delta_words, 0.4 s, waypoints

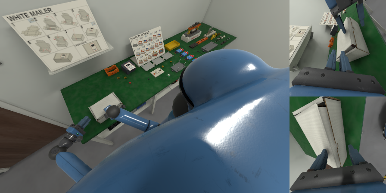R -277 714 272, -43 85 29, 56 51 -65, 67. L -407 668 210, 32 24 91, 18 93 -31, 16. Base. Camera 800, 0 86 51, 100 0 0

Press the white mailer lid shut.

R right 2 down 26 near 1 tipaway 0 close 1 L away 1 tipaway 0 open 3 B500500500
